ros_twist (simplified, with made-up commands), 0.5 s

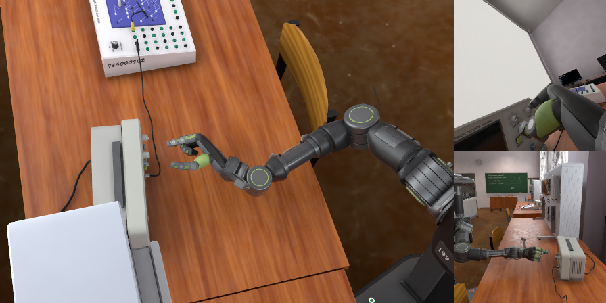R 481 -596 127, 89 -43 -14, -32 -82 47, 23, tips 16 23 114, 18 75 113, 6 50 71, -12 46 64, -26 44 58. Camera 975 199 1575, -35 -42 -84, -81 59 4

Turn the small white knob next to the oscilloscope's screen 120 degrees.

twist: {linear: {x: 0.034, y: -0.027, z: -0.012}, angular: {x: -0.05, y: -0.01, z: -0.07}}
gripper: {position: 0.022}
thumb: {thumb_x: 0.000, thumb_y: 0.000, thumb_z: 0.000}
index: {index_x: 0.000, index_y: 0.000, index_z: 0.000}
middle: {middle_x: 0.000, middle_y: 0.000, middle_z: 0.000}
ring: {ring_x: 0.000, ring_y: 0.000, ring_z: 0.000}
little: {little_x: 0.000, little_y: 0.000, little_z: 0.000}
